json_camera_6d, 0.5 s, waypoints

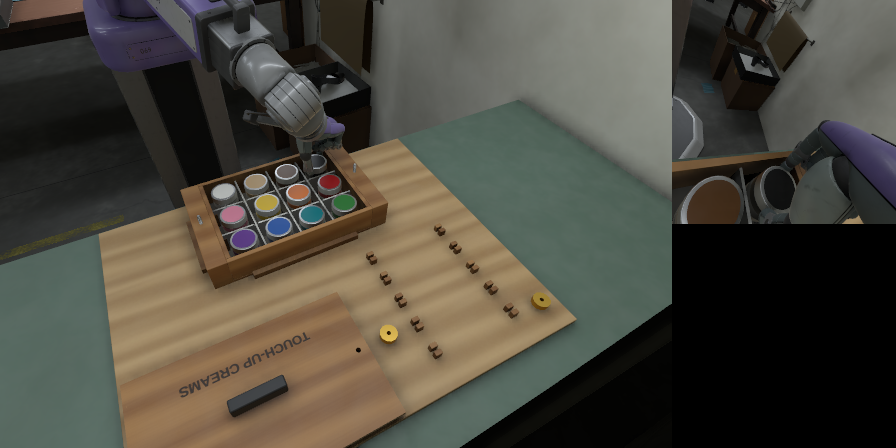R -42 -131 795, 0 66 75, 32 -71 62, 21, tips 15 17 122, 16 74 123, 7 32 70, -8 28 65, -17 31 56. Base. Camera 1384, 0 -66 -75
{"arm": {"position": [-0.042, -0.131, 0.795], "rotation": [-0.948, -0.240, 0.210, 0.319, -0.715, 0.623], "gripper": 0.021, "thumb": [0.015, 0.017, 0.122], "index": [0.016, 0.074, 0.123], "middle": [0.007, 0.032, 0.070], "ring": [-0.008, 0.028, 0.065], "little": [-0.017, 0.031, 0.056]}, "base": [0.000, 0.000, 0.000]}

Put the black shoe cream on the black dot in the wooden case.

{"arm": {"position": [-0.042, -0.129, 0.797], "rotation": [-0.948, -0.239, 0.211, 0.319, -0.713, 0.624], "gripper": 0.029, "thumb": [0.015, 0.011, 0.122], "index": [0.015, 0.081, 0.123], "middle": [0.007, 0.032, 0.070], "ring": [-0.008, 0.029, 0.065], "little": [-0.017, 0.031, 0.057]}, "base": [0.000, 0.000, 0.000]}
